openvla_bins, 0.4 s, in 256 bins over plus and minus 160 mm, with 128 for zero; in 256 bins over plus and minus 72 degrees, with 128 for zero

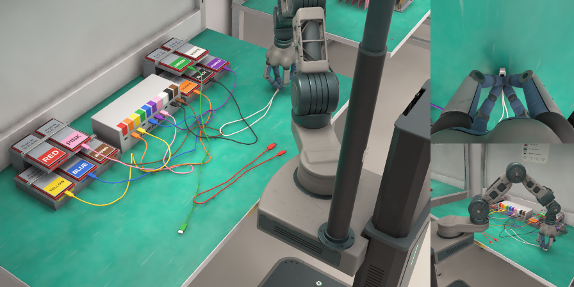R 227 -211 2071, 0 77 64, 27 62 -74, 8, tips 0 -13 155, 13 0 155, 0 15 156, -13 0 156. Base. Camera 1201, 0 -77 -64

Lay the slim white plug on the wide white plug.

128 128 128 128 128 128 38 128 115 132 145 128 135 128 146 136 110 128 135 128 128 128
